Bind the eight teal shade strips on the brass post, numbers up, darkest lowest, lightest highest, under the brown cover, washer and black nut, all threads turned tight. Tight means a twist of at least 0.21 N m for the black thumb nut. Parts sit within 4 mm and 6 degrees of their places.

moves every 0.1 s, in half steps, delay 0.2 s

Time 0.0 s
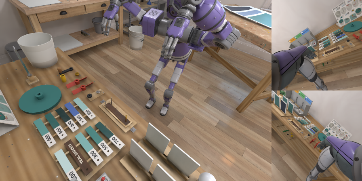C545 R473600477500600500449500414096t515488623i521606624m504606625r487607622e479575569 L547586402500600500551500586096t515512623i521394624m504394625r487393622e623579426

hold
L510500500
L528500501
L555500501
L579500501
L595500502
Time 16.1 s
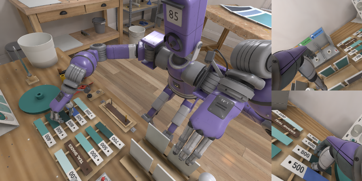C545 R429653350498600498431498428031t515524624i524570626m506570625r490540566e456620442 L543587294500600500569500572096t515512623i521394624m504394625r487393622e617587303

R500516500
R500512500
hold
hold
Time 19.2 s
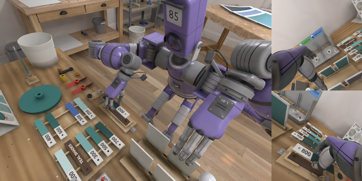C545 R488641362498600498429497430025t515527624i524567626m507567625r490542556e456610434 L543587294500600500569500572096t515512623i521394624m504394625r487393622e617587303

hold
R502502500
R502504502
R502504502
R500506502500502500500
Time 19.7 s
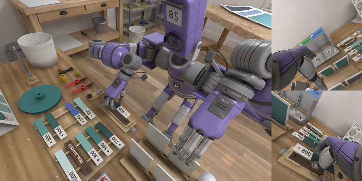C545 R489641362499600498429498430025t515527624i524567626m507567625r490542556e456610434 L543587294500600500569500572096t515512623i521394624m504394625r487393622e617587303

hold
R500502500
hold
hold
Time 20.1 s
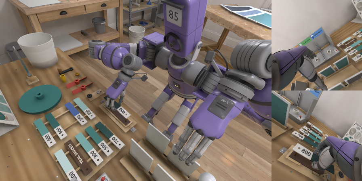C545 R489643362499600498428498430025t515527624i524567626m507567625r490542556e456610434 L543587294500600500569500572096t515512623i521394624m504394625r487393622e617587303

R500502500
R500504500500498502500
R500506500
R500510500
R500524500
R500538500
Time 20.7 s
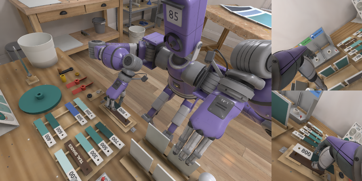C545 R489643362498600498429497430025t515527624i524567626m507567625r490542556e456611435 L543587294500600500569500572096t515512623i521394624m504394625r487393622e617587303

R500544500
R500540500
R500530500
R500520500
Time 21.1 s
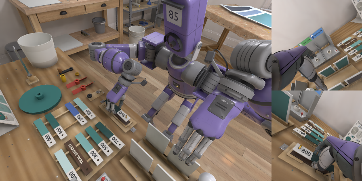C545 R489650362498600498429497430025t515527624i524567626m507567625r490542556e456615435 L543587294500600500569500572096t515512623i521394624m504394625r487393622e617587303

hold
Rt503517495m499493498r500501500
hold
hold
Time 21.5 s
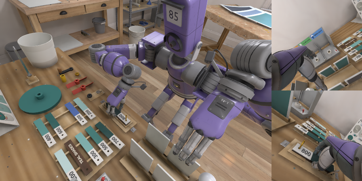C545 R489655362498600498429497430025t515527624i524567626m507567625r490542556e456618436 L543587294500600500569500572096t515512623i521394624m504394625r487393622e617587303

R500502500t501509498i499495499m500496499
Rt499500500i500499500m501500500r500499500
R500500500t499499500i500501500m500501500
R500496500t500499500i500502500m500502500
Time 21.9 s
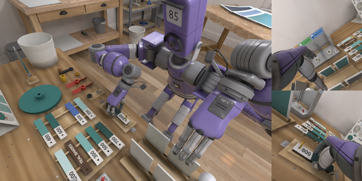C545 R489655362498600498429497430025t516527624i524567626m506567625r490543556e456618436 L543587294500600500569500572096t515512623i521394624m504394625r487393622e617587303

R500482500t500498500i500502500m500502500
R498464498i500502500
R497442491502498500500
R495430479502496500500r500499504
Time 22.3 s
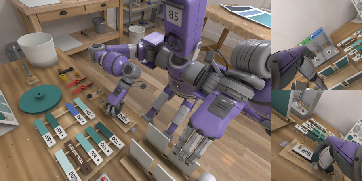C545 R489654362498600498429497430030t515525624i524569626m506569625r490542556e456617436 L543587294500600500569500572096t515512623i521394624m504394625r487393622e617587303

R490448450500496498500r500498506
R485472420r500498506
R481498406500496500500r500499506
R482518404
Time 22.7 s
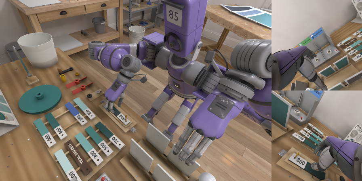C545 R487641356498600499430498428032t515523624i524570626m507570625r490541559e457610431 L543586294500600500569500572096t515512623i521394624m504394625r487393622e617587303

R484534416498496502500
R485542431498496502500r500500501
R491542456r500500501
R497536483498498500500
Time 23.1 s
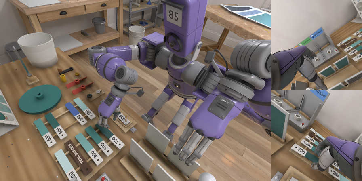C545 R484644337499600499432499426032t515523624i524570626m507570625r490540565e460612417 L543587294500600500569500572096t515512623i521394624m504394625r487393622e617587303

R498522498
hold
hold
hold
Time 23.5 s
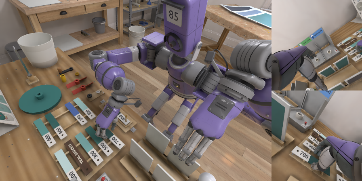C545 R483651331499600499434498425032t515523624i524570626m507570625r490540566e461615415 L543587294500600500570500572096t515512623i521394624m504394625r487393622e617587303

R500510500
R500522500
R502524500
R502522500
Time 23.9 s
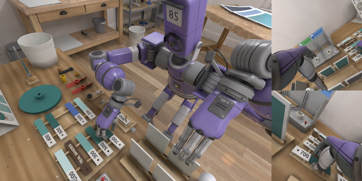C545 R483653331499600498433498425032t515523624i524570626m507570625r490540566e461616415 L543587294500600500569500572096t515512623i521394624m504394625r487393622e617587303

R500514500
hold
Rm500501500
hold
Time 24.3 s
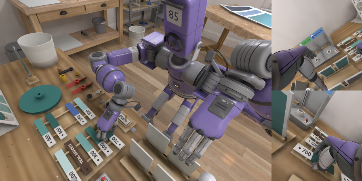C545 R483656331499600498434498425032t515523624i524570626m507569625r490540566e461618415 L543587294500600500569500572096t515512623i521394624m504394625r487393622e617587303

Rt500503500i499495499m500498500
Rt500505500i499493499m500496500
Rt500505500m500496500
Rt500500499i500500499m500495500
Rt501506499i500498500m500499500
Rt501513497i499495499m499496498r500501498
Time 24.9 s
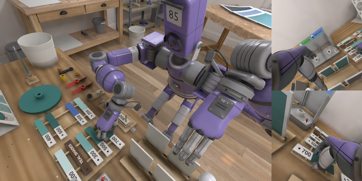C545 R483656331499600498433498425027t515525625i524566625m507567625r490540566e461618415 L543587294500600500569500572096t515512623i521394624m504394625r487393622e617587303

Rt502520495i499492498m499494497r500500497
Ri499491498m499493497
R500496500i499490497m500492497r500500497
R500482500r500500497
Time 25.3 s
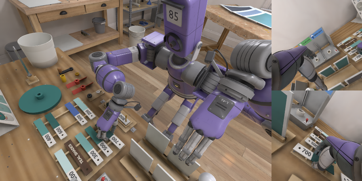C545 R483656331499600498433498425025t515526624i524567625m506567625r490540564e461618415 L543587294500600500569500572096t515512623i521394624m504394625r487393622e617587303

R501464504
R505444521500502500500r500500497
R509434544500504500500
R514444571500504500500
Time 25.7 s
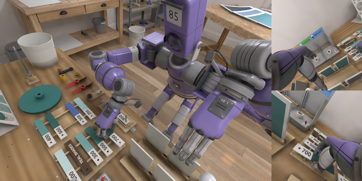C545 R483651332499600498433498425025t515526624i524566625m506567625r490540561e461616415 L543587294500600500569500572096t515512623i521394624m504394625r487393622e617587303

R517464590502504500500t501518495r500501498
R518484598502506500500
R517500590
R513506569502504498500r500501498
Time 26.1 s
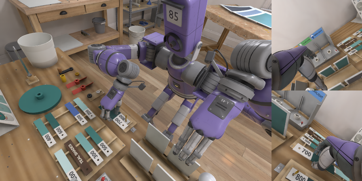C545 R486640348498600498431497428025t515526624i524566625m506567625r490541558e458610423 L543587294500600500570500572096t515512623i521394624m504394625r487393622e617587303

R509508546
R504506523
R501502506500500500500e501492506
hold
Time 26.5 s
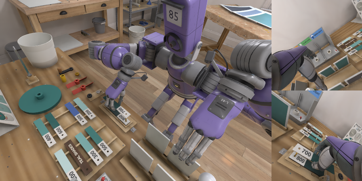C545 R489641362498600499429498429025t514526624i524566625m506567625r490542556e456611433 L543587294500600500569500572096t515512623i521394624m504394625r487393622e617587303

hold
R502504500502502500500
R502506498
R500512498500502500500
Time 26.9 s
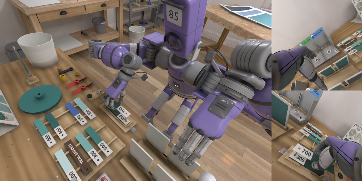C545 R488641362498600498429498430025t514526624i524566625m506567625r490542556e456610434 L543587294500600500569500572096t515512623i521394624m504394625r487393622e617587303

R500518500
R500530502
R500540500
R500542500
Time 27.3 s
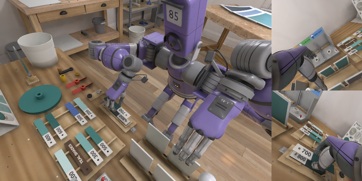C545 R489645362498600499428498430025t514526624i524566625m506567625r490542556e456611434 L543587294500600500569500572096t515512623i521394624m504394625r487393622e617587303

R500538500
R500528500
R500518500
R500510500
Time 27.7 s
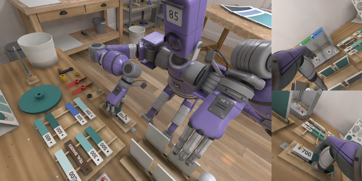C545 R489653362498600499428498431025t514526624i524566625m506567625r490542556e456616435 L543587294500600500569500572096t515512623i521394624m504394625r487393622e617587303

hold
hold
R500500500t502513497i499493498m500494498r500501500
R500502500t501505499i500498499m500498499
R500500500t500499500i500501500m500501500r500499500
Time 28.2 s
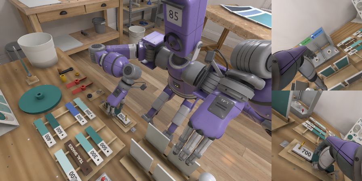C545 R489655362498600499428498431025t514526624i524566625m507567625r490542556e456617435 L543587294500600500569500572096t515512623i521394624m504394625r487393622e617587303

R500496500t500499500i500501500r500499500
R500480500t500498500i500502500m500502500
R498462500i500502500m500502500
R488440496t500499500
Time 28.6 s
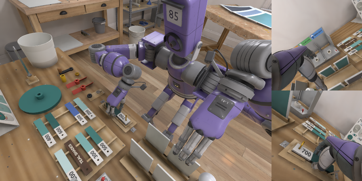C545 R489655362498600499428498431029t515524624i524568625m507568625r490542556e456617435 L543587294500600500569500572096t515512623i521394624m504394625r487393622e617587303

R471428491i500501500r500500502
R442446482i500501500r500499505
R413476473500498500500r500498507
R399496471r500498506
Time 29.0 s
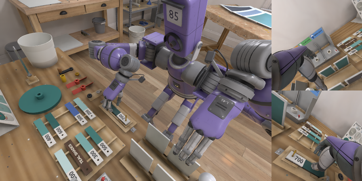C545 R484641360498600499428498430031t515523624i524569625m507570625r490542557e456611435 L543587294500600500569500572096t515512623i521394624m504394625r487393622e617587303

R395506470r500500505
R395512470
R397514471r500500502
R397514471
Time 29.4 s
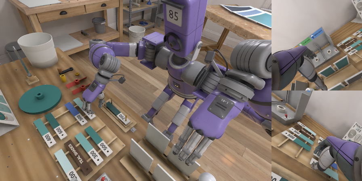C545 R462641354499600499429498430032t515523624i524570625m507570625r490540564e456612440 L543587294500600500569500572096t515512623i521394624m504394625r487393622e617587303

R399514471498498500500r500500501
R400514469
R402516469
R404520470
